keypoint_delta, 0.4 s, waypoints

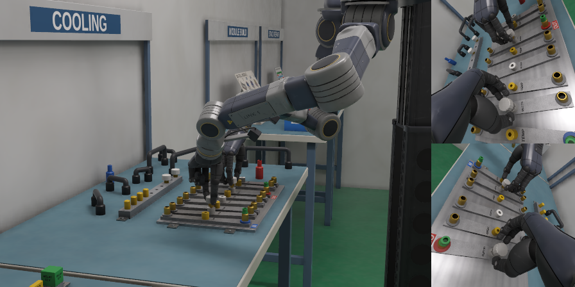R 47 383 1587, -1 100 1, -52 0 -85, 31, tips 15 24 124, 24 69 125, 6 70 126, -10 40 65, -22 40 59. L -9 382 1387, 0 100 -1, 18 -1 -98, 31, tips 15 -24 124, 24 -70 126, 6 -70 126, -10 -40 65, -22 -40 58. Base. Camera 440, 0 18 98, 100 0 0

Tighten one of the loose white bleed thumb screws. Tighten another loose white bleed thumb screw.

R499501504474500501529500495t500500500i500500500m500500500r500500501l500500500 L501501501523500517477499485t500500500i500500500m500500500r500500501l501500501 B500500500
